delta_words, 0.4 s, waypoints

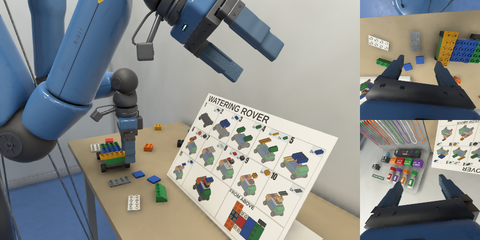R 107 38 400, 81 58 -4, -27 44 86, 94. L -151 360 737, 1 100 0, -32 0 95, 80. Base. Camera 449, 1 32 95, 100 -3 0

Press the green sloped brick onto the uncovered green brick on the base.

R right 1 L right 103 down 14 near 89 cw 11 B500500500
